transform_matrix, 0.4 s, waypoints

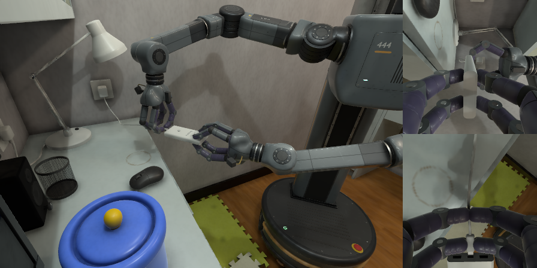R 406 -737 854, 0 0 -100, -99 15 0, 0, tips 22 -7 157, 22 7 156, -22 13 155, -22 -13 155. L 431 -567 866, -13 -99 0, 0 -1 100, 10, tips 22 14 175, 22 -15 175, -22 -15 175, -22 14 175. Camera 1003 -376 1218, -83 -27 -49, -32 95 2
right matrix: -0.146 -0.989 0.004 0.406 -0.989 0.146 -0.002 -0.737 0.002 -0.004 -1.000 0.854; gripper: 0.000; thumb: 0.022 -0.007 0.157; index: 0.022 0.007 0.156; middle: -0.022 0.013 0.155; ring: -0.022 -0.013 0.155
left matrix: 0.992 0.001 -0.128 0.431 -0.128 -0.005 -0.992 -0.567 -0.002 1.000 -0.005 0.866; gripper: 0.010; thumb: 0.022 0.014 0.175; index: 0.022 -0.015 0.175; middle: -0.022 -0.015 0.175; ring: -0.022 0.014 0.175

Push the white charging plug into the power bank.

right matrix: -0.147 -0.989 0.004 0.407 -0.989 0.147 -0.003 -0.736 0.002 -0.004 -1.000 0.855; thumb: 0.022 0.010 0.143; index: 0.022 -0.020 0.136; middle: -0.022 -0.013 0.137; ring: -0.022 0.013 0.138
left matrix: 0.992 0.001 -0.128 0.431 -0.128 -0.001 -0.992 -0.567 -0.001 1.000 -0.001 0.867; gripper: 0.000; thumb: 0.022 -0.015 0.159; index: 0.022 0.027 0.149; middle: -0.022 0.026 0.150; ring: -0.022 -0.026 0.151
